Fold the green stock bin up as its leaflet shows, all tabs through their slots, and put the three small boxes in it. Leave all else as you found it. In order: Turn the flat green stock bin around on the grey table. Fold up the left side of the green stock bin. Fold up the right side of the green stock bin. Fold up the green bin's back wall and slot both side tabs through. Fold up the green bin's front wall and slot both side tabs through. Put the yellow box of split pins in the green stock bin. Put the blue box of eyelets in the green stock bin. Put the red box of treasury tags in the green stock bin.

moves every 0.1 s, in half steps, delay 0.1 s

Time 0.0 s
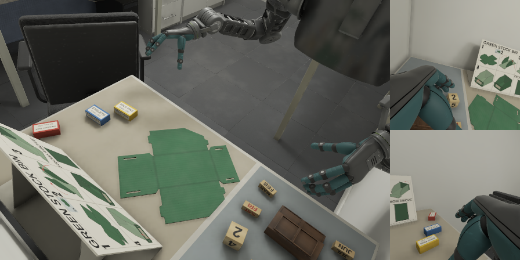C545 R490636466471572437408461498096t515488623i521606624m504606625r487607622e597638548 L584620352432565534541496591096t515512623i521394624m504394625r487393622e680655392

hold
R500494500 L500494500
R500482500e500482500 L500482500e500482500
R500464500e500464500 L500464500e500464500
R500452500e498456500 L500452500e498454498
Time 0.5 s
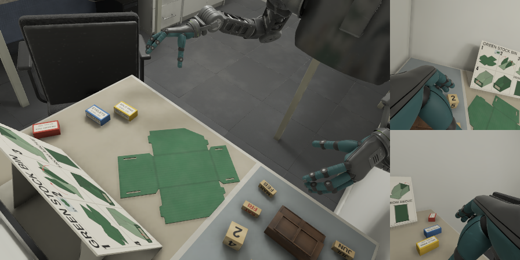C545 R490632466471572437408461498096t515488623i521606624m504606625r487607622e597634548 L584616352432565534541496591096t515512623i521394624m504394625r487393622e680651392

R500452500e498458500 L500452500e496456496
R500452500e498458500 L500452500e496456496
R500456500e500458500 L500456500e498458498
R500466500e502458500 L500468500e505460507
